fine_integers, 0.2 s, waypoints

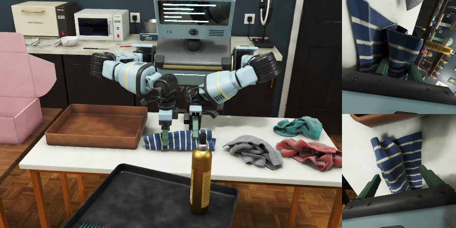R 538 -83 847, -4 1 -100, -100 -5 4, 100. L 541 28 839, 88 5 -48, 48 2 88, 41. Base. Camera 1674 38 1477, -90 -8 -43, -9 100 1
53751,-8349,84696,22560,-21541,-482,9991,54128,2828,83858,15333,16149,9600,4119,0,0,0

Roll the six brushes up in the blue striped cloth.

53839,-8351,84674,21687,-20718,-2111,9991,54093,2877,83913,15346,16188,9656,3949,-47,38,0
